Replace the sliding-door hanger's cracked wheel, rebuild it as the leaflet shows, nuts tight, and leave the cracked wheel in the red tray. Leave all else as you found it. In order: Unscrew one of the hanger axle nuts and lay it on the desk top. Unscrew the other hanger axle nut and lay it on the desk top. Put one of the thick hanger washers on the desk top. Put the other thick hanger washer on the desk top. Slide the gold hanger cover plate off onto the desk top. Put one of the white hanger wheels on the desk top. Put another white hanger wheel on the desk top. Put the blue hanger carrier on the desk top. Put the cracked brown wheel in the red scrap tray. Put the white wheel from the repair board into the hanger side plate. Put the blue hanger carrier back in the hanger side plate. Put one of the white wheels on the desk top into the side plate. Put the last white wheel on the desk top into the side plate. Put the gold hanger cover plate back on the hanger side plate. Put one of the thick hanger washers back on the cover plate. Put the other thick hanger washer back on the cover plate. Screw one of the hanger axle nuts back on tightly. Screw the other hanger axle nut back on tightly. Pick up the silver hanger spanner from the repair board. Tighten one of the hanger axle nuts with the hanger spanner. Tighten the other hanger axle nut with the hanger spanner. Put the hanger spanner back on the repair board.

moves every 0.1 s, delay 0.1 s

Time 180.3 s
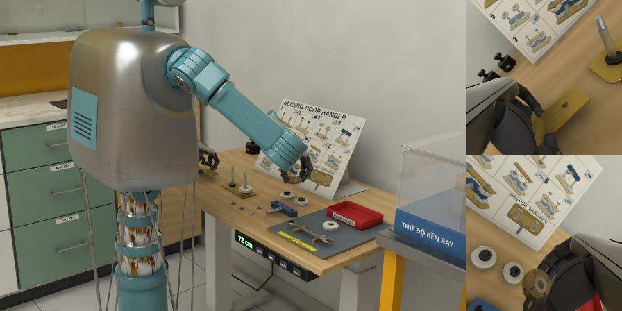C518 R552664686500600500592500540040t515517624i521573625m504572625e534613602 L474687762500600499419500441017t517476607i517433608m506455563e389613770

R544500473500516499500
R544499473500517499500
R544499474500517499500e505491495
R544500474500516500500e506491498
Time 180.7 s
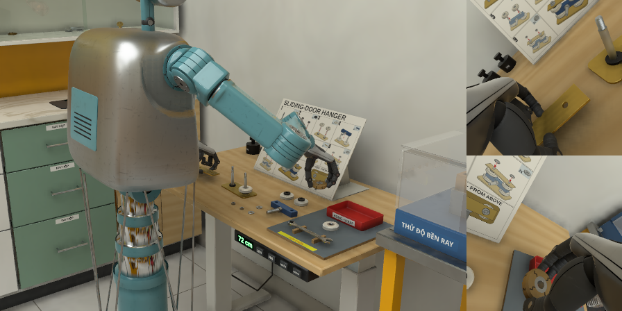C518 R571664675500600500599500517040t515517624i521573625m504572625e535610598 L474687762500600499419500441017t517476607i517433608m506455563e389613770

R544502474500516500500e505493500
R541509475500515500500
R536513478500513499500
R521511487500508499500 Lt500494497i501508497
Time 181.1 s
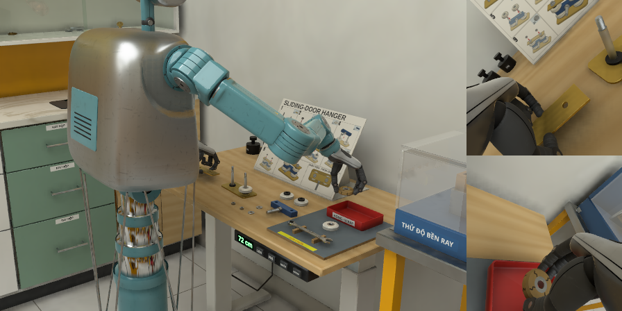C518 R590666664499600500600501493040t515517624i521573625m504572625e538607598 L474687763500600499419500441017t517476607i517433608m506455563e389613770

R507504496
hold
R500500500
R500502500
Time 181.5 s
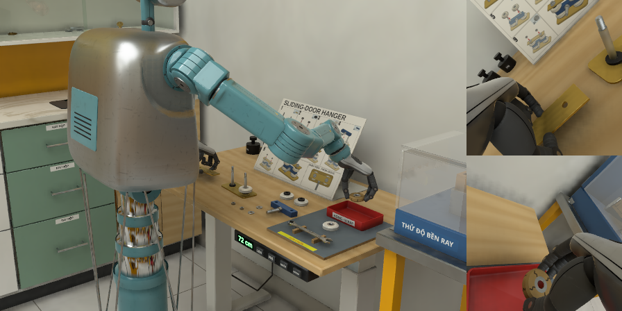C518 R596668661500600501599500486040t515517624i521573625m504572625e537607599 L474687763500600499419500441017t517475606i517432608m506455563e389613770

R498513501499500500500
R497524502t503517497
R497529502
R499528501
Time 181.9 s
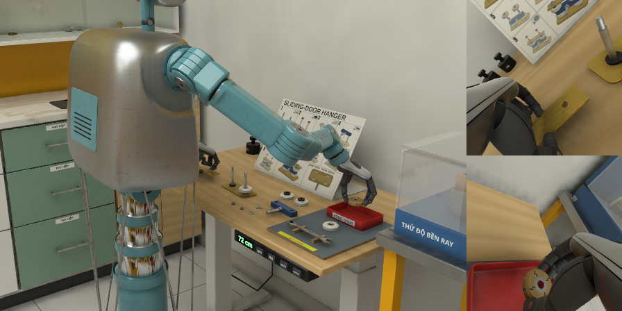C518 R595674661500600500599500486040t515517624i521573625m504572625e536610601 L474687763500600499419500441017t517475606i517432608m506455563e389613770

R499524500
R500517500
R500509500t500517497m501495499
hold
